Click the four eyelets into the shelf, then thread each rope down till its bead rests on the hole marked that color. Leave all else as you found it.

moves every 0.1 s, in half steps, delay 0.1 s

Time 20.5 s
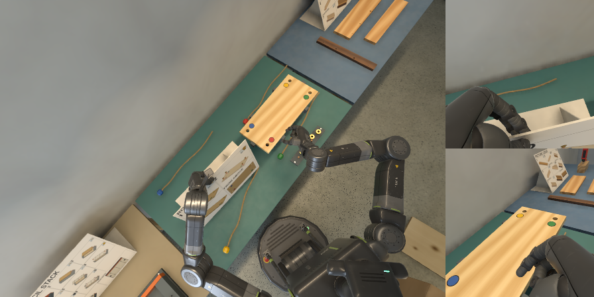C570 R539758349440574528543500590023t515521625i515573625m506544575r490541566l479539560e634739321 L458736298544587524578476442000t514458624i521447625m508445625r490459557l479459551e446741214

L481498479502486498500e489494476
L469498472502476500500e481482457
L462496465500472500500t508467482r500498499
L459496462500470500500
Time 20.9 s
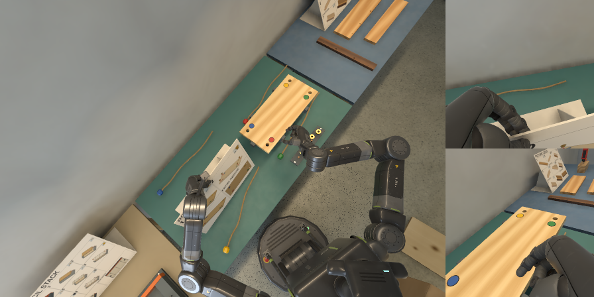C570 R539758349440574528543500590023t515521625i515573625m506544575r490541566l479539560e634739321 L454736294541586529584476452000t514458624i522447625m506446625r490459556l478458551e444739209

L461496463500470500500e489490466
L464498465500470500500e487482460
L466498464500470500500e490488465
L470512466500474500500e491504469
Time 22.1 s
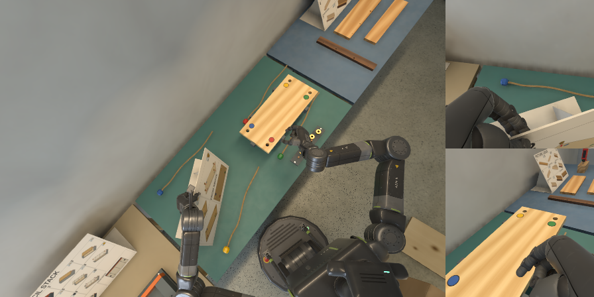C570 R539758349440574528543500590023t515521625i515573625m506544575r490541566l479539560e634738321 L438752284530586541595475483000t515458624i522446625m506446625r490457556l478458551e440745192

hold
hold
hold
hold
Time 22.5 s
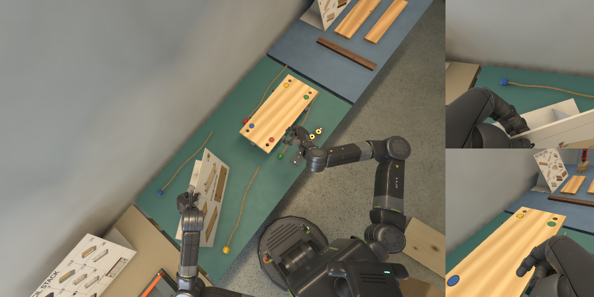C570 R539757349440574528543500590023t515521625i515573625m506544575r490541566l479539560e634738321 L438752283530586541595475483000t515458624i522446625m506446625r490457556l478458551e440745192

hold
L503494497
hold
hold
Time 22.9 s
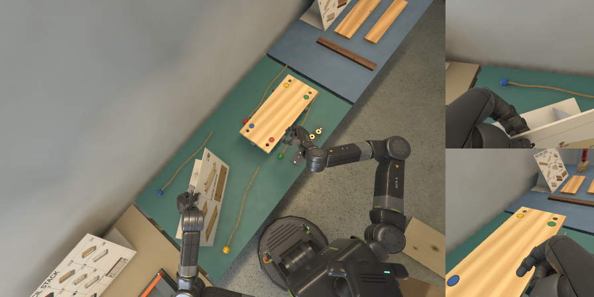C570 R539757349440574528543500590023t515521625i515573625m506544575r490541566l479539560e634738321 L439752283530586541595475483000t515458624i522446625m506446625r490457556l478458551e440745192

hold
hold
L502502500
L502506500
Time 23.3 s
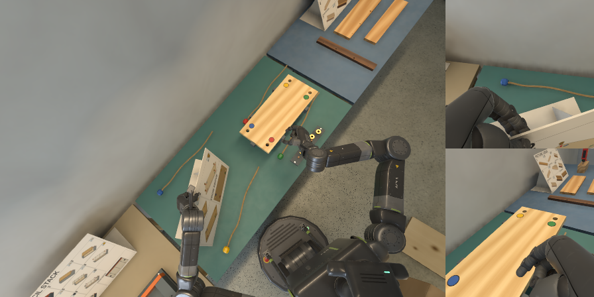C570 R539757349440574528543500590023t515521625i515573625m506544575r490541566l479539560e634738321 L439752283530586541595475483000t515458624i522446625m506446625r490457556l478458551e440745192

L502510498
L501508496
L502508498
L502508498
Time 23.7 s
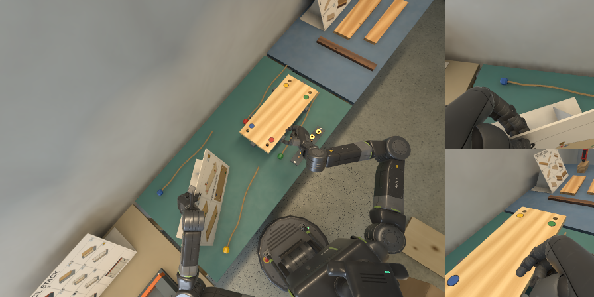C570 R539757349440574528543500590023t515521625i515573625m506544575r490541566l479539560e634738321 L439755283530586541595475483000t515458624i522447625m506446625r490457556l478458551e440746191

L502496498
hold
hold
hold
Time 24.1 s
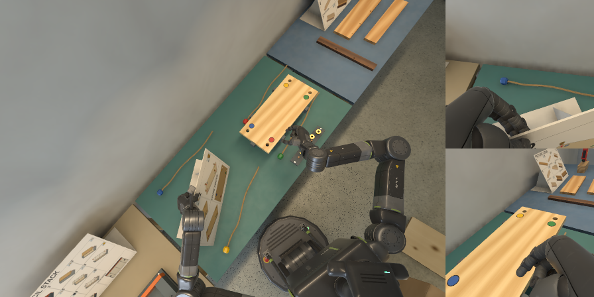C570 R539758349440574528543500590023t515521625i515573625m506544575r490541566l479539560e634738321 L438755283530586541595475483000t515458624i522446625m506446625r490457556l478458551e440746191

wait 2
L492498502500500502500t504476489i499511495m499512494
L480502502501500504500t501493498i500503499m500504499
L466510505t500501500i500499500m500499500
L454516506t500501500i499499500
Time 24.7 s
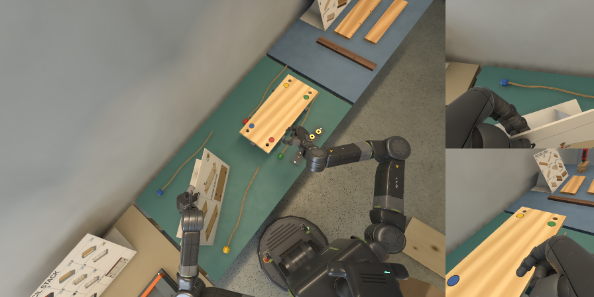C570 R539757349440574528543500590023t515521625i515573625m506544575r490541566l479539560e634738321 L437755284529586541596476483000t515459624i523446625m507446625r490457556l478458551e440746191

L450520507t500501499i499498499m500498499
L456520505t500502500i499498500m500498500
L466516503t500507500i500494500m500494500r500501502l500501501
L478510503t500513500i501488500m500488500r500502504l500502504
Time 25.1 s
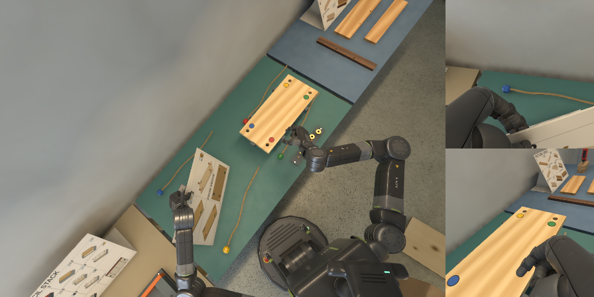C570 R539758349440574528543500590023t515521625i515573625m506544575r490541566l479539560e634738321 L426759286529587541596476483004t515461624i522442625m507443625r490457556l478458551e440748191

L488502501t500516500i501481499m500484500r500502507
L494492499t500517500i502478498m500484500l501502507
L493478497t500511500i501488499m500491500l501500504
L487466497i501498500r500500502
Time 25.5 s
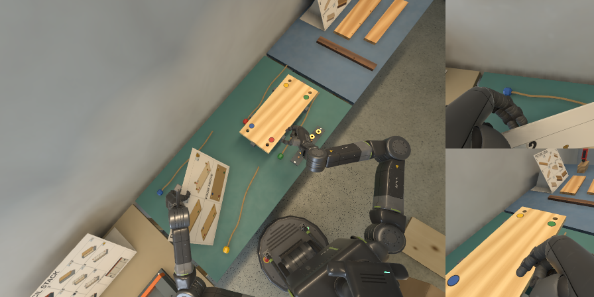C570 R539757349440574528543500590023t515521625i515573625m506544575r490541566l479539560e634738321 L423760286529587541596476483036t515477624i523424625m507427625r490459562l478461555e440748191

L479450496i500504501r500500502l500500502
L474442495i500504501r500500502
L483458496r500500502
L493482497
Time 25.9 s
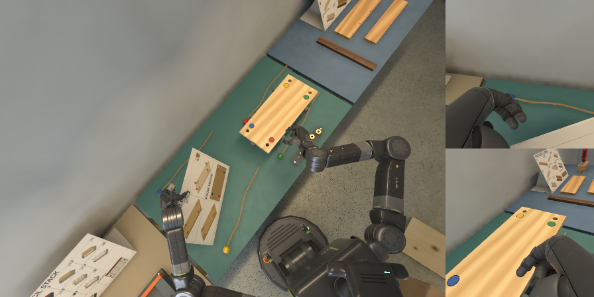C570 R539757349440574529543500590023t515521625i515573625m506544575r490541566l479539560e634738321 L419751286529586541596476483044t515482624i524423625m507424625r490459564l478461559e440744193

hold
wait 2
Lt500501500i500499500
Lt500507502i498491502m499509497
Lt500518501i495481501m498525480
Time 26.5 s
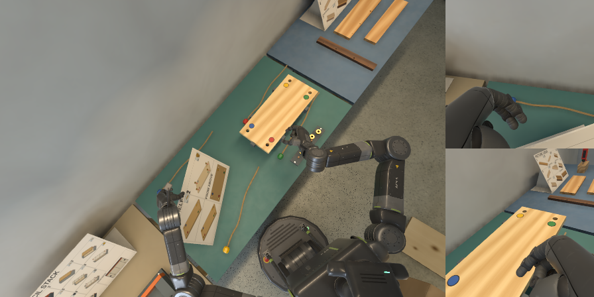C570 R539757349440574528543500590023t515521625i515573625m506544575r490541566l479539560e634738321 L418749286529587541596476483046t515484625i523421626m507425624r490459565l478461559e440743194

Lt500525499i493478499m499532460
Lt501523497i494480496m500521460
Li496488497m501509473
Lm501500487
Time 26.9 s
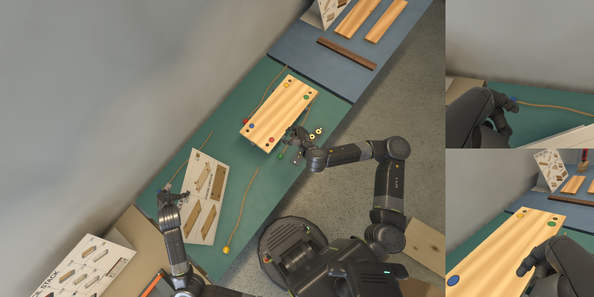C570 R539757349440574528543500590023t515521625i515573625m506544575r490541566l479539560e634738321 L418749286529587541596476483069t515510623i516396624m506456581r490459565l478461559e440743194

Lm501501493
hold
hold
R498500490500496500500 L522488481t500489502i500511502
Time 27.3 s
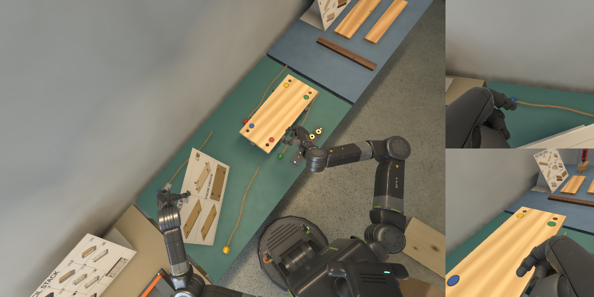C570 R539757349440574528543500590023t515521625i515573625m506544575r490541566l479539560e634738321 L418749286529587541596476483072t515513623i515394624m506457575r490459565l478461559e440743194

R491502479500492502500 L544480466t500484502i500517502
R487504468500486502500 L571476452502500502500t500484501i500516501e493494459
R486506462500484502500 L589482450504502501500t500488500i500512500
R483506461500482502500 L599502464509504502500t500489500i500511500
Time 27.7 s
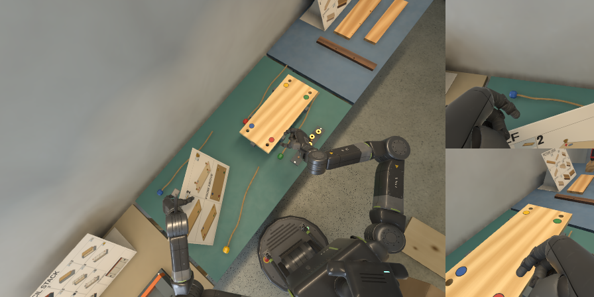C570 R537758344437574524536500593023t515521625i515573625m506544575r490541566l479539560e634739321 L428746279528586542596478483048t516497625i515411625m506457575r490459565l478461559e439742189

R484506463500482502500 L601526486513506503500t500487500i500512500
R482508463500482502500 L600548509515506505500t500492500i500508500
R482508463500484502500 L595558523518508506500t500491499i500508499m500500499l501500499
R481508461501482504500 L592564527518508506500t500501500i500502500m500499500l501500500
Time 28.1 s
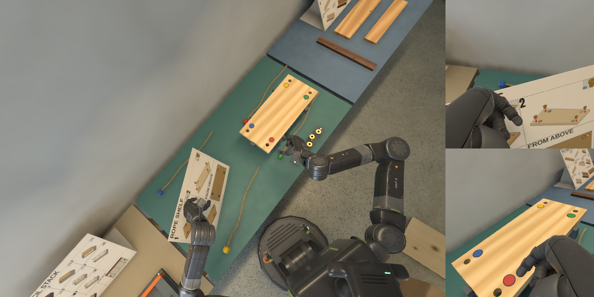C570 R533760336434573517525500597023t515521625i515573625m506544575r490541566l479539560e634740321 L448752278526583549596483478029t516485625i515423625m506457575r490459565l478461559e439747183

R481506461501482504500 L592564527518508506500t500498500i500503500
R483506461500482502500e498500500 L592564527518508506500
R483506461500482502500 L592564527518508506500t500484497i501515497m500500498r500500499l500500499
R481506461500482502500 L589564526518508506500t500498500i500501500m500501500r500500501l500500501e519552531
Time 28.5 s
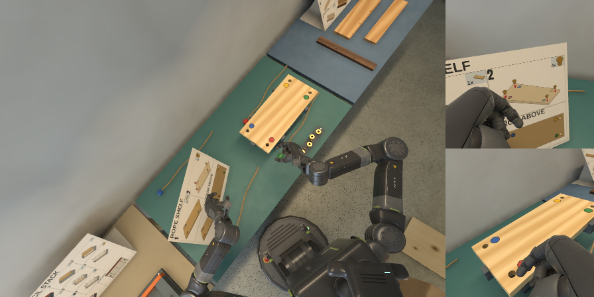C570 R528762327431572508511500599023t515521625i515573625m506544575r490541566l479539560e633741321 L468767285525577559595492470022t516480624i515429625m507456574r490459565l479461559e441759187

R482506463500484502500 L587562526518506506500t500494499i500505499r500501500l499500500e519548533
R485504468500486502500 L570548520516506507500t499505501i499492501m500500501r500500501l500500501e520544528
R491504477500490502500 L552534513511504504500e517536521
R495500487 L526516507506502501500
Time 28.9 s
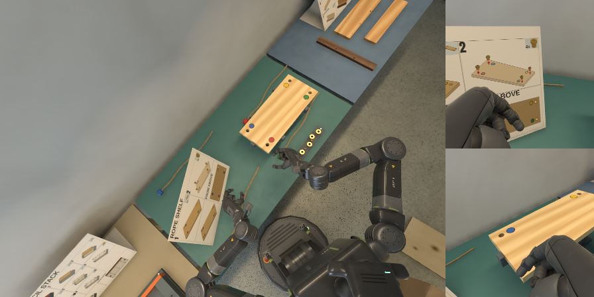C570 R525763321429571501501500600023t515521625i515573625m506544575r490541566l479539560e632743321 L483777290524571566594499466020t515478624i515428625m507457574r490460566l479461560e445768193

R499498494500498500500 L511506502i500498501
Lt500501500
hold
hold
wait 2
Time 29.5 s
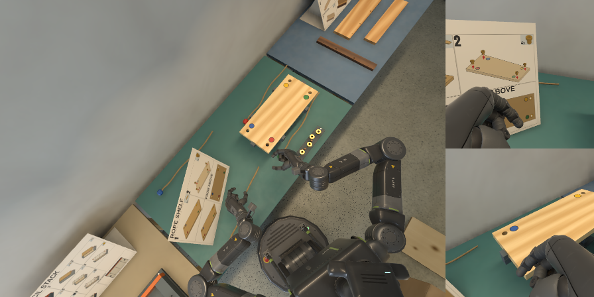C570 R525763321429571500500500600023t515521625i515573625m506544575r490541566l479539560e632743321 L484778290525571566594499466023t515479624i515426626m507456574r490460566l479461560e446769194

L498498498
hold
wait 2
B500498500
B500493502
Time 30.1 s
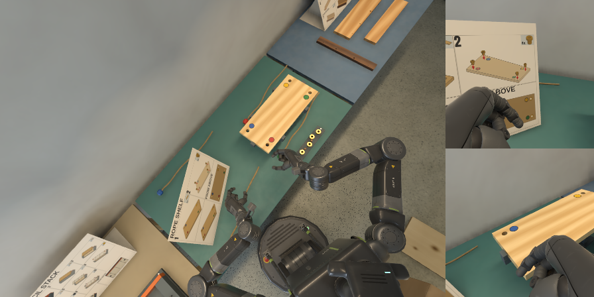C570 R525763321429571500500500600023t515521625i515573625m506544575r490541566l479539560e632743321 L484778290525571566594499466023t515479624i515426626m507456574r490460566l479461560e446769193

B499486504
L504498501 B498478507
B498470509
B498463511
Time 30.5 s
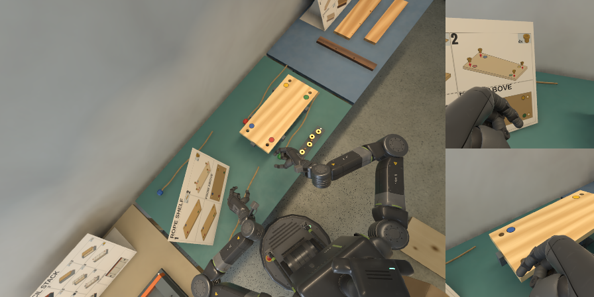C570 R530763324429571499499500600023t515521625i515573625m506544575r490541566l479539560e637743327 L489779292524570567594499467023t515479624i515426626m507456574r490460566l479461560e453769196

B497457512
B497451514
R502498498 B497446516
B497442517
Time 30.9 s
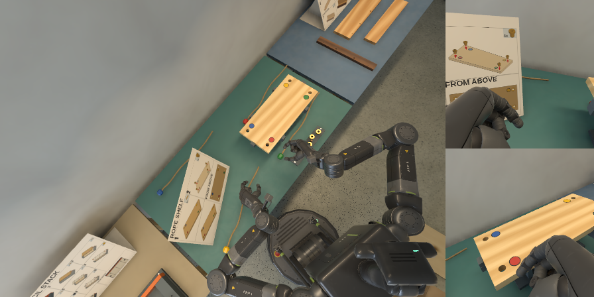C570 R541763332429571497495500600023t515521625i515573625m506544575r490541566l479539560e646743336 L501778299521571568596499470023t515479624i515426626m507456574r490460566l479461560e466769200

B496437518
B496435518
B496432519
B497432520
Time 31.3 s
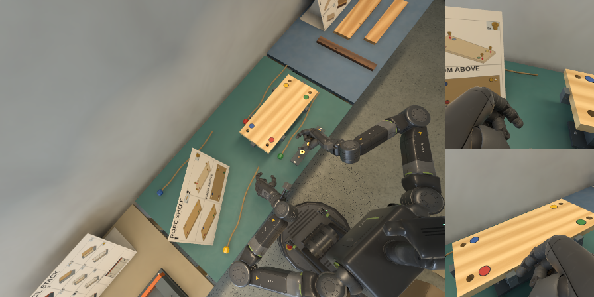C570 R559763346430571493489500599023t515521625i515573625m506544575r490541566l479539560e665743358 L521778311517571569597499476023t515479624i515426626m507456574r490460566l479461560e494769210

B497431520
B496432520
B496432520
B496436519
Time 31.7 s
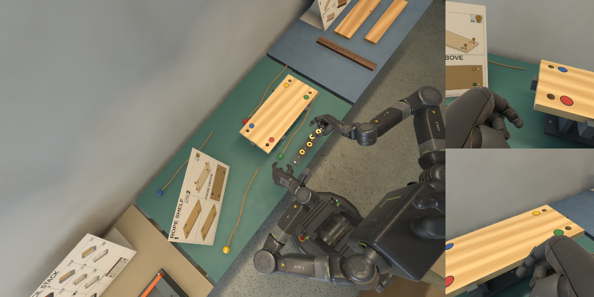C570 R573763359430571489484500599023t515521625i515573625m506544575r490541566l479539560e677743374 L537779322514571569598499481023t515479624i515426626m507456574r490460566l479461560e513769219

B496438518
B497442516
B497447515
B497453514
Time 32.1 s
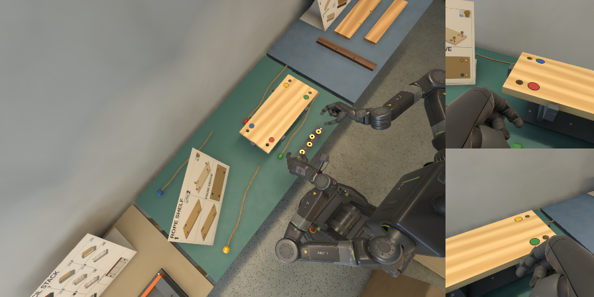C570 R589763374431571485479500598023t515521625i515573625m506544575r490541566l479539560e692743397 L555778335510571570599500487023t515479624i515426626m507456574r490460566l479461560e538769232

B497459512
B498466510
B499473508
B499480506
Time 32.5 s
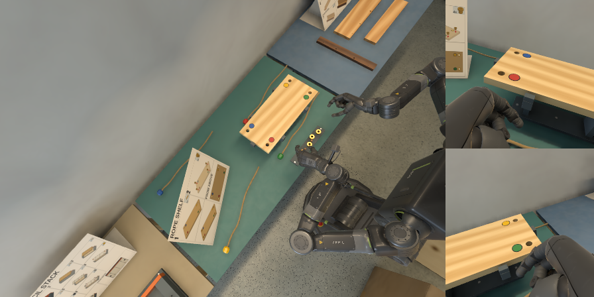C570 R596763381431571483476500597023t515521625i515573625m506544575r490541566l479539560e698743407 L563778342508571570599500490023t515479624i515426626m507456574r490460566l479461560e548769237

B499488503
hold
hold
hold
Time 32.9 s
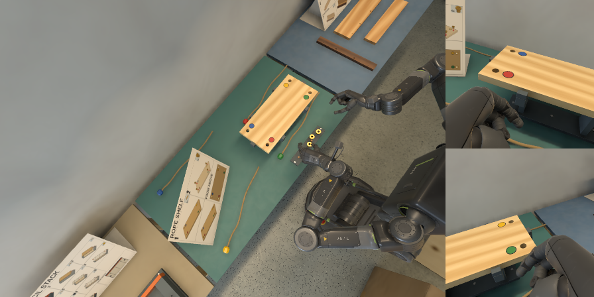C570 R598763384431571483475500597023t515521625i515573625m506544575r490541566l479539560e700743411 L565778344507571570600500490023t515479624i515426626m507456574r490460566l479461560e553769240

hold
hold
hold
hold
